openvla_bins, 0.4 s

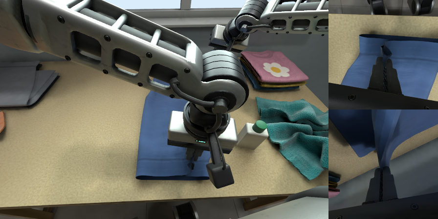R 199 -220 580, -9 6 99, -98 -20 -7, 2. L 64 103 343, 0 65 76, -99 -12 10, 3. Base. Head -14 50. Camera 399, 0 -64 -77

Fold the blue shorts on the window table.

138 148 147 131 115 129 4 143 144 138 128 124 124 4 128 128 128 128 128
